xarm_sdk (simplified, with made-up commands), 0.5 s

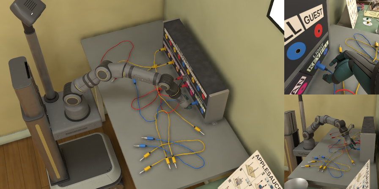R 609 -291 78, 56 35 -75, 3 -91 -41, 18, tips 13 18 104, 13 61 106, 6 37 62. Base. Camera 3 -1335 1580, 20 61 -77, 94 -34 -2
arm.set_servo_cartesian([609.0, -291.5, 78.2, -151.4, -31.8, -13.9])
arm.set_gripper_position(195)
arm.move_thumb(12.5, 17.8, 104.3)
arm.move_index(13.1, 61.0, 105.7)
arm.move_middle(5.5, 36.8, 62.0)
base.move(0.0, 0.0, 0.0)

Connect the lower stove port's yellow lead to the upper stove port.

arm.set_servo_cartesian([536.8, -187.2, 102.2, -160.7, -32.9, -4.1])
arm.set_gripper_position(193)
arm.move_thumb(12.2, 17.2, 104.3)
arm.move_index(13.0, 60.9, 105.7)
arm.move_middle(5.5, 36.9, 62.2)
base.move(0.2, 0.0, 0.0)
